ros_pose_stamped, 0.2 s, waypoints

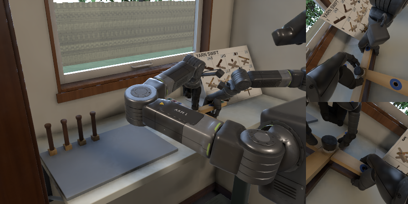R 539 -117 899, -2 18 -98, 99 10 0, 30, tips 15 23 124, 20 68 125, 4 68 125, -12 68 121, -27 65 109. L 528 -11 979, 0 1 -100, -74 67 1, 40, tips 15 -19 124, 24 -74 126, 6 -75 125, -9 -40 63, -22 -39 58. Base. Camera -246 672 1406, 79 -48 -37, -52 -85 -1
right_pose: {position: {x: 0.5386, y: -0.1171, z: 0.8993}, orientation: {x: -0.667, y: -0.740, z: -0.060, w: 0.065}}
right_gripper: {position: 0.0299}
right_thumb: {thumb_x: 0.0146, thumb_y: 0.0231, thumb_z: 0.1242}
right_index: {index_x: 0.0200, index_y: 0.0678, index_z: 0.1249}
right_middle: {middle_x: 0.0037, middle_y: 0.0682, middle_z: 0.1250}
right_ring: {ring_x: -0.0120, ring_y: 0.0682, ring_z: 0.1211}
right_little: {little_x: -0.0273, little_y: 0.0648, little_z: 0.1092}
left_pose: {position: {x: 0.5281, y: -0.0107, z: 0.9786}, orientation: {x: 0.404, y: -0.915, z: -0.005, w: 0.000}}
left_gripper: {position: 0.0404}
left_thumb: {thumb_x: 0.0149, thumb_y: -0.0193, thumb_z: 0.1242}
left_index: {index_x: 0.0240, index_y: -0.0742, index_z: 0.1255}
left_middle: {middle_x: 0.0065, middle_y: -0.0753, middle_z: 0.1250}
left_ring: {ring_x: -0.0094, ring_y: -0.0398, ring_z: 0.0633}
left_little: {little_x: -0.0215, little_y: -0.0393, little_z: 0.0583}
base: {forward: 0.0000, left: 0.0000, turn_left: 0.000}

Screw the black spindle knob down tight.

right_pose: {position: {x: 0.5387, y: -0.1174, z: 0.8995}, orientation: {x: -0.667, y: -0.739, z: -0.061, w: 0.065}}
right_gripper: {position: 0.0152}
right_thumb: {thumb_x: 0.0173, thumb_y: 0.0572, thumb_z: 0.1122}
right_index: {index_x: 0.0199, index_y: 0.0470, index_z: 0.1175}
right_middle: {middle_x: 0.0049, middle_y: 0.0594, middle_z: 0.1214}
right_ring: {ring_x: -0.0117, ring_y: 0.0648, ring_z: 0.1202}
right_little: {little_x: -0.0272, little_y: 0.0651, little_z: 0.1091}
left_pose: {position: {x: 0.5278, y: -0.0116, z: 0.9786}, orientation: {x: 0.610, y: -0.793, z: -0.001, w: -0.001}}
left_gripper: {position: 0.0403}
left_thumb: {thumb_x: 0.0154, thumb_y: -0.0188, thumb_z: 0.1242}
left_index: {index_x: 0.0239, index_y: -0.0737, index_z: 0.1255}
left_middle: {middle_x: 0.0065, middle_y: -0.0743, middle_z: 0.1250}
left_ring: {ring_x: -0.0094, ring_y: -0.0398, ring_z: 0.0653}
left_little: {little_x: -0.0215, little_y: -0.0393, little_z: 0.0593}
base: {forward: 0.0000, left: 0.0001, turn_left: 0.000}
